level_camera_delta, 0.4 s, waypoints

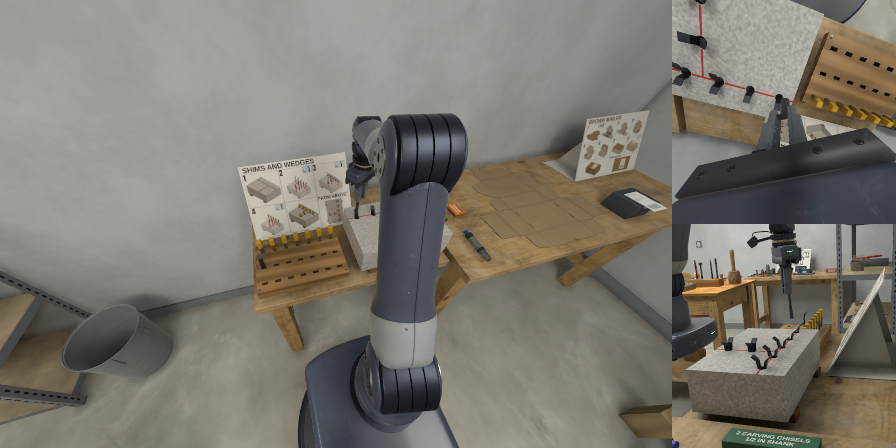R 81 490 577, -1 100 0, -66 0 -75, 14. Base. Camera 699, 0 74 68, 100 0 0

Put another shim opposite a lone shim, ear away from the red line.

R567502529500564500486 B500500500
